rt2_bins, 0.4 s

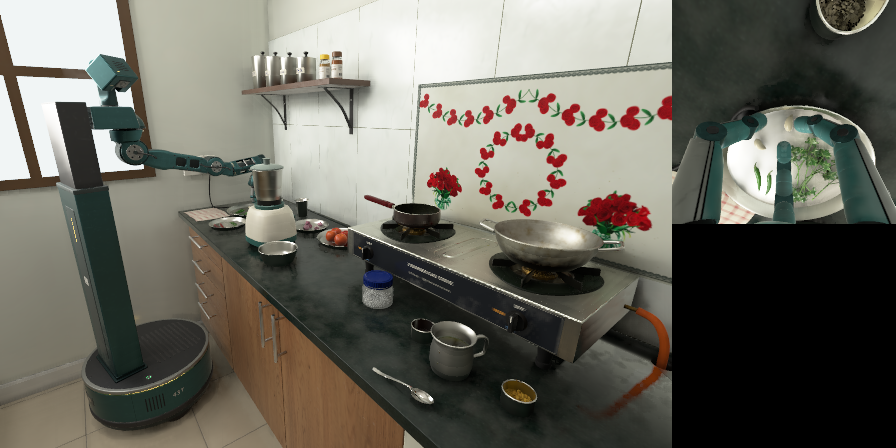R 683 -1 36, 2 2 -100, -19 -98 -3, 35, tips 0 -32 153, 20 11 153, -20 11 153. Base. Camera -475 -1580 503, 72 62 -30, 65 -76 0

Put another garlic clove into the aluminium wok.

0 128 127 126 128 128 128 238 128 131 125 119 122 123 137 122 123 128 128 128
